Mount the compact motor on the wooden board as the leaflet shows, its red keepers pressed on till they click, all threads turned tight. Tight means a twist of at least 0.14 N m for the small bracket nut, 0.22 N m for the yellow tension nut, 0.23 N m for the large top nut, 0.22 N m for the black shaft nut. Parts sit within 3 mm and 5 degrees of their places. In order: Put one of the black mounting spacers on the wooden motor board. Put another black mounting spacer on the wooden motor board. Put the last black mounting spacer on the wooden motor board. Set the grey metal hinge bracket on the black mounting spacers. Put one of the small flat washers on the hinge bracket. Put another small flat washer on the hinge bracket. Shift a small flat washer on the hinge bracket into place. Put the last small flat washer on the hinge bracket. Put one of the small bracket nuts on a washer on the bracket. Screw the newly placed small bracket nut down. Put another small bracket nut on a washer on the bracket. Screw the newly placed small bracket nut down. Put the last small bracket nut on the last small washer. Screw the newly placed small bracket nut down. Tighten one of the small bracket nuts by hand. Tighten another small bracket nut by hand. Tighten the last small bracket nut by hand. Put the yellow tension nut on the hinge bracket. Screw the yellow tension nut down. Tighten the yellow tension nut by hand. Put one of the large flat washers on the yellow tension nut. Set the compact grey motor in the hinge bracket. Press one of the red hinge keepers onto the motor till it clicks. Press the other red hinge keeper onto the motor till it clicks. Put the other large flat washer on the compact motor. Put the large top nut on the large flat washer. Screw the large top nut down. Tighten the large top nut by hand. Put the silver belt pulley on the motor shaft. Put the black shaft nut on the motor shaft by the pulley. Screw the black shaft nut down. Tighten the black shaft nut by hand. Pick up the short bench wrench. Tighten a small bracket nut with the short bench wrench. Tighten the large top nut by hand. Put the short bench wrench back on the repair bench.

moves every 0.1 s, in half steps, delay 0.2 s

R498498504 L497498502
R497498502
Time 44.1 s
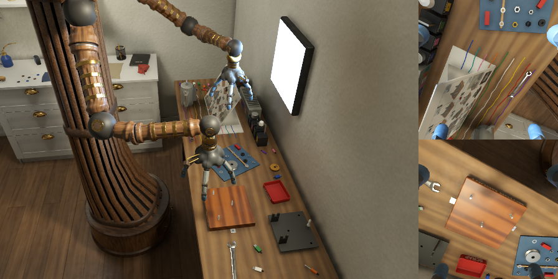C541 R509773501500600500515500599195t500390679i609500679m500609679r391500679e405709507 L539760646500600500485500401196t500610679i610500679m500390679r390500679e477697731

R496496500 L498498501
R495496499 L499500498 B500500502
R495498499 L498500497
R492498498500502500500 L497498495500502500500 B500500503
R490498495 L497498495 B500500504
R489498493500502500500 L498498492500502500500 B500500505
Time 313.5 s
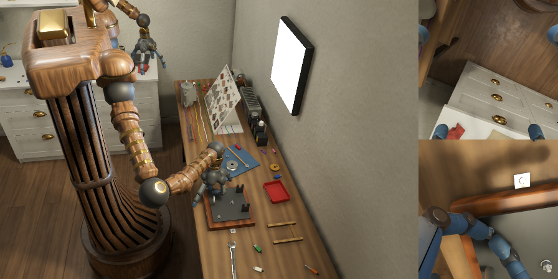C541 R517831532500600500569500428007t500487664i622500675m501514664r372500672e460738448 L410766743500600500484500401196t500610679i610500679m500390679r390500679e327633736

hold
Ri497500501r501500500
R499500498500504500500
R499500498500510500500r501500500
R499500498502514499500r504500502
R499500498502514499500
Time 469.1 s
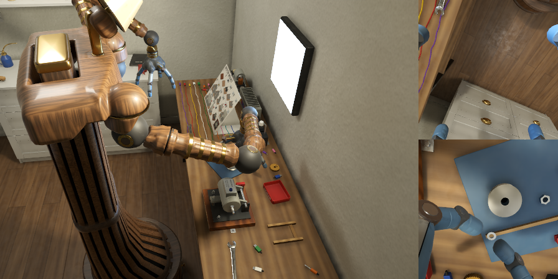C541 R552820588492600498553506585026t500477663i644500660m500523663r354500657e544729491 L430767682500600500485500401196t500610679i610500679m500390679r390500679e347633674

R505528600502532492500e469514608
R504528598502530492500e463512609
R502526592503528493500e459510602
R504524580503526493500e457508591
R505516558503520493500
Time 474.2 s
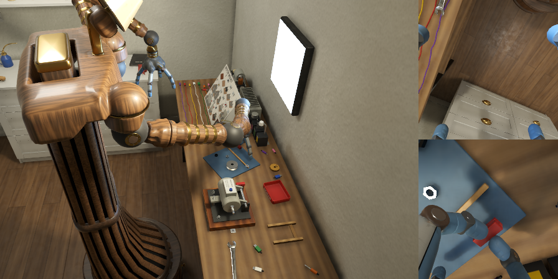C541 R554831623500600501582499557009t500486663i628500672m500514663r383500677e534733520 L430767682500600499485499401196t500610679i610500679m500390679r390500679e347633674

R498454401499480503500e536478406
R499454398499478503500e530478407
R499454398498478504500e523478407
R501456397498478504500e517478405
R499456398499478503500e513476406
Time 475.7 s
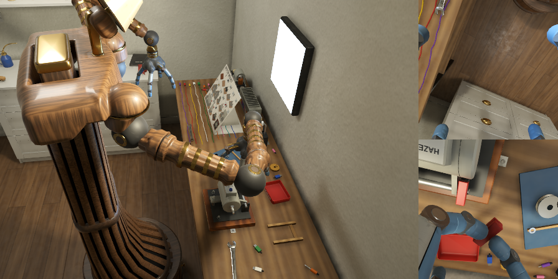C541 R554796542496600501534500594009t500486663i628500672m500514663r383500677e540712436 L430767682500600499485499401196t500610679i610500679m500390679r390500679e347633674

R501454397498480501500
R502458398499478503500
R500470404499474503500e457472433
R499490414499472503500e458476439
R500534434499474503500
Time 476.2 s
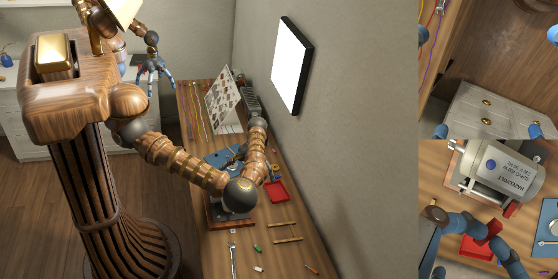C541 R554785517495600500516500599009t500486663i628500672m500514663r383500677e531705417 L430766682500600499485499401196t500610679i610500679m500390679r390500679e347633674

R500576458499476503500
R499592482499480503500
R499584494500484500500e498542508
R497562499500488500500e502524508
R499540498500492500500
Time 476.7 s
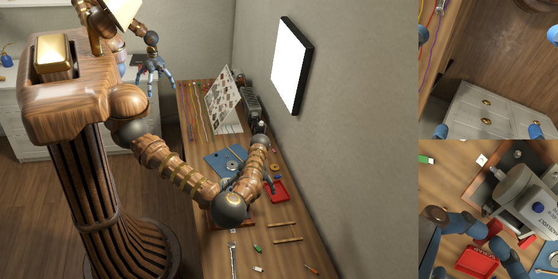C541 R555800502492600499490500600009t500486663i628500672m500514663r383500677e522711408 L430766682500600500485500401196t500610679i610500679m500390679r390500679e347633674

R497518499
hold
hold
R499500498t500507494m500490493r500500499
hold
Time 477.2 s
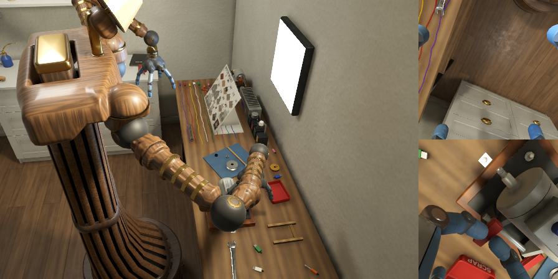C541 R554807502492600499485500599009t500486663i628500672m500514663r383500677e523713408 L430766682500600500485500401196t500610679i610500679m500390679r390500679e347633674

Rr501500500
hold
hold
hold
R499506503500500504500
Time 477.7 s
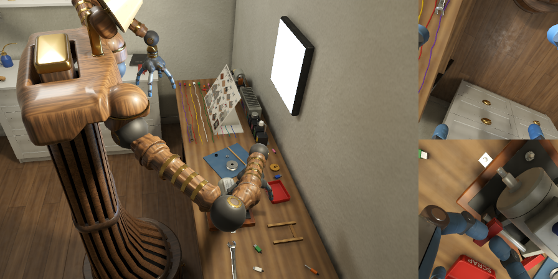C541 R555808502492600499485500599009t500486663i628500672m500515664r385500677e523713408 L430766682500600500485500401196t500610679i610500679m500390679r390500679e347633674

R500512504498500508500
R502514503499500510500
R503512501500500512500
R502512499499498510500
R500512500498500508500
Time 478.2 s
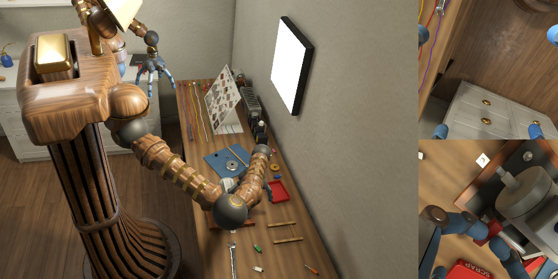C541 R555810503486599498485499599009t500486663i628500672m500515664r385500677e525716412 L430766682500600500485500401196t500610679i610500679m500390679r390500679e347633674

R500510500
R499506498
R497504499
R498504501
R498502501
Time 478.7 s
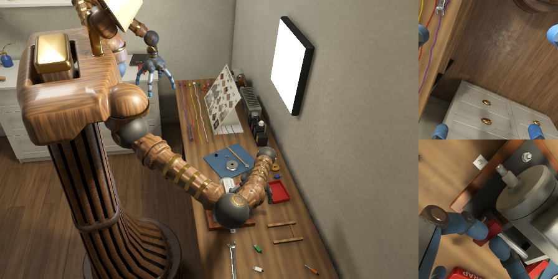C541 R555813503481598497485500599009t500486663i628500672m500515664r385500677e526717414 L430766682500600500485500401196t500610679i610500679m500390679r390500679e347633674

R498500501
R498500504
hold
R497500499
Rm500488491
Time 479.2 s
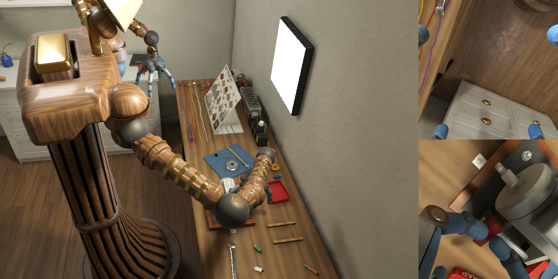C541 R555814504481598497485500599009t500486663i628500672m500515664r385500677e526718414 L430766682500600500485500401196t500610679i610500679m500390679r390500679e347633674

R498500497
R500500496
R500500496
R500500496
hold
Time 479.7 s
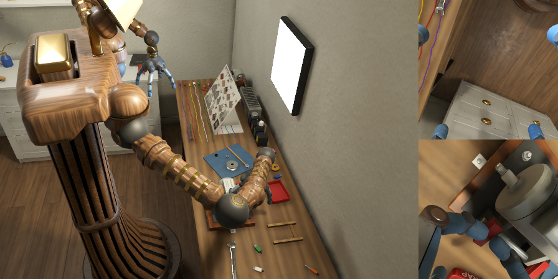C541 R555814504481598497485500599009t500486662i628500672m500515664r385500677e526718414 L430766682500600500485500401196t500610679i610500679m500390679r390500679e347633674

R497500499
R496502500
R492502498
R489502497
R489500497
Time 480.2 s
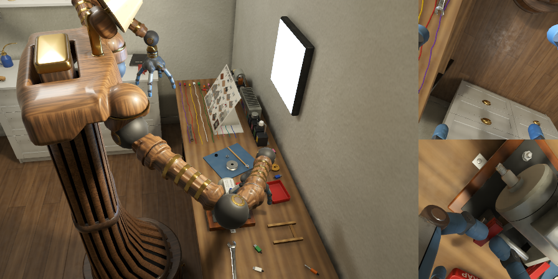C541 R555814504481598497485500599009t500486663i628500672m500515664r385500677e526719414 L430766682500600500485500401196t500610679i610500679m500390679r390500679e347633674

R492500498
R495502499
R495502499t500506496
R497504499
R500504500
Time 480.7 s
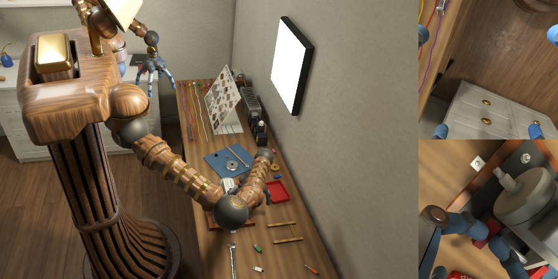C541 R553815504481598497485500599009t500486663i628500672m499515664r385500677e525719413 L430766682500600500485500401196t500610679i610500679m500390679r390500679e347633674

hold
R502504499
hold
R500502500
hold
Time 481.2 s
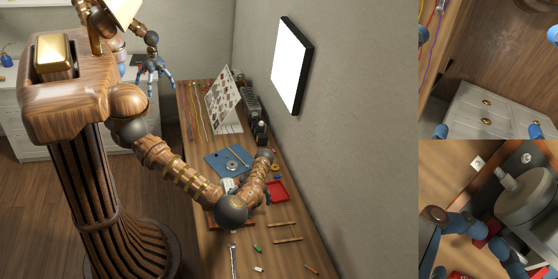C541 R554815504481598497485500599009t500486663i628500672m500514663r385500677e525719414 L430766682500600500485500401196t500610679i610500679m500390679r390500679e347633674

Rt500509493i503500498m500485488r497500499
R499502498t500517486i504500497m500474477r494500497
Rt500524477m500464462r495500498
R499504498499500505500t500525476i502500499m500463460r499500500
R500508500499500510500i502500499r503500501
R500512500499500510500i501500499
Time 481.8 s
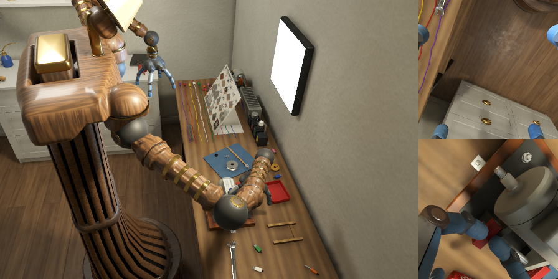C541 R554815504481598497485500599009t500486663i628500672m500514663r379500675e526719414 L430766682500600500485500401196t500610679i610500679m500390679r390500679e347633674

R497518499499498510500r503500501e510506517
R497524499500500507500
R497530499499500505500
R497536499
R499538498500498504500
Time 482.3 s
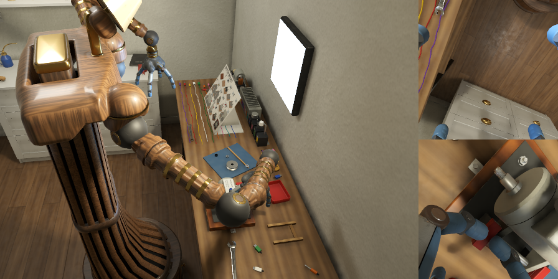C541 R554816504473596496485500599009t500486662i625500674m500515663r384500677e528720417 L430766682500600499485500401196t500610679i610500679m500390679r390500679e347633674

R499530498500500500500m499463463r501500500
R497518499501500495500
R497506499504498491500
R497496499503498489500
R497492499503500489500
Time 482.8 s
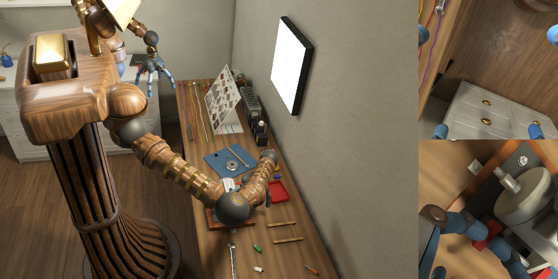C541 R554816504475597496485500599009t500486661i624500674m501515663r385500677e527720416 L430767682500600499485499401196t500610679i610500679m500390679r390500679e347633674

R497490499503500489500t500526476m499463460
hold
hold
Rt500526473m499463458
hold
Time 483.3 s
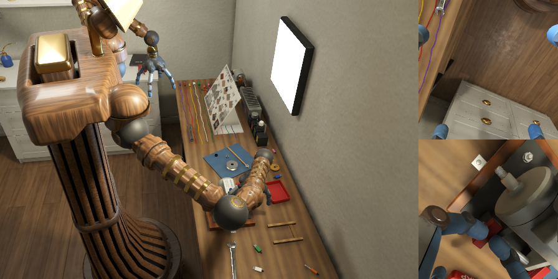C541 R554815504482598498485500599008t500486664i624500674m501514664r385500677e525719413 L430766682500600500485500401196t500610679i610500679m500390679r390500679e347633674

Rt500521480i503500498m500469470
Rt500508494i501500499m500488491
Rt500499500i501500500m500501500
Rt500498500
Rt500498500m500503500
Rt500497500i503500498m500504500r498500499
Rt500493499i512500492m500508499r486500493
